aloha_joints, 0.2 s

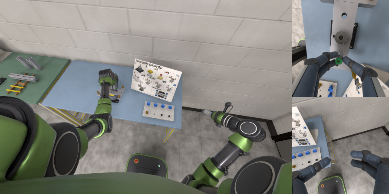R joints 35 -12 137 52 -102 75, 443 -330 332, 59 -13 -80, -20 -98 1, 44, tips 0 -31 129, 12 30 131, -12 30 131. L joints 17 22 72 10 -61 162, 633 370 146, -9 0 -100, 100 2 -9, 11, tips 0 14 145, 12 -15 146, -12 -14 146. Torso joints 828. Base. Camera 101 12 969, 51 9 -85, 18 -98 0
[0.288, 0.388, 1.258, 0.178, -1.057, 2.833, 0.09, 0.000, 0.014, 0.145, 0.012, -0.015, 0.146, -0.012, -0.014, 0.146, 0.611, -0.212, 2.391, 0.907, -1.778, 1.308, 0.35, 0.000, -0.031, 0.129, 0.012, 0.030, 0.131, -0.012, 0.030, 0.131, 0.828, 0.000, 0.000, 0.000]

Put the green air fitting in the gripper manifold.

[0.283, 0.382, 1.263, 0.165, -1.063, 2.840, 0.00, 0.000, 0.005, 0.141, 0.012, -0.006, 0.143, -0.012, -0.006, 0.143, 0.611, -0.212, 2.391, 0.907, -1.778, 1.308, 0.35, 0.000, -0.031, 0.129, 0.012, 0.030, 0.131, -0.012, 0.030, 0.131, 0.828, 0.000, 0.000, 0.000]
